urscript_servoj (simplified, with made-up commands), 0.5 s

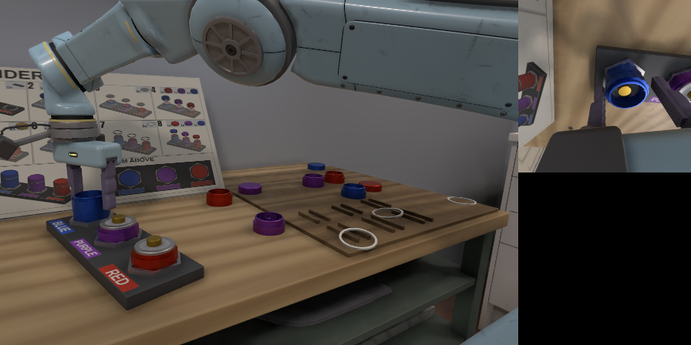R joints -44 75 -41 34 13 94 51, 656 402 51, -1 0 -100, -84 -54 0, 60. Torso joints 504. Base. Camera 73 430 206, 83 -51 -21, -52 -85 2
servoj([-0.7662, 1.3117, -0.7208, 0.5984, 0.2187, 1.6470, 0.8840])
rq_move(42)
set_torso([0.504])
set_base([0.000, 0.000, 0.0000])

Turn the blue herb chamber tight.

servoj([-0.7724, 1.3047, -0.7199, 0.6210, 0.2246, 1.6317, 0.8842])
rq_move(107)
